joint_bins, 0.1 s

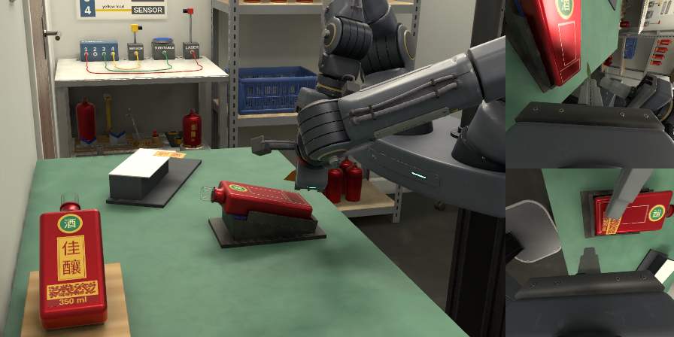R joints -30 40 11 112 -51 46 2, 397 6 937, 23 -6 -97, 94 -23 23, 0. L joints 32 62 46 84 -8 69 -20, 458 64 939, -38 -75 -54, -33 -44 84, 0. Torso joints 539. Base. Camera 1059 929 1291, -47 -82 -32, -87 49 2

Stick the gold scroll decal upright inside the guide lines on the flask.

128 128 128 128 128 128 128 1 128 131 126 126 127 127 126 0 128 128 128 128
